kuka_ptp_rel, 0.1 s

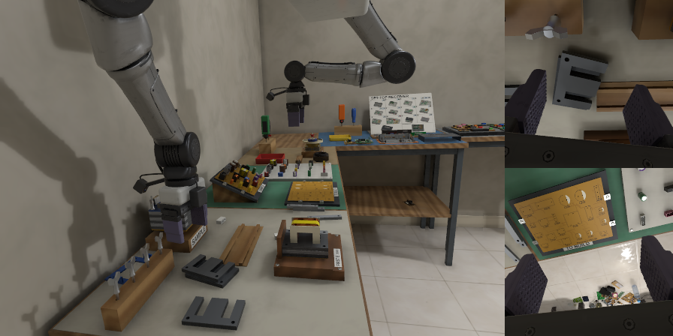R joints -42 9 1 139 7 -97 6, 144 -260 253, 0 0 -100, 1 -100 0, 94. L joints 52 49 -124 96 38 -39 -104, 284 321 96, 1 0 -100, -12 -99 0, 78. Torso joints 656. Base. Camera -59 857 379, 32 -92 -25, -95 -31 -7

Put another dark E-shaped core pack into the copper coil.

L: PTP_REL {A1 0.04, A2 -0.12, A3 -0.11, A4 -0.21, A5 0.04, A6 0.18, A7 -0.55}
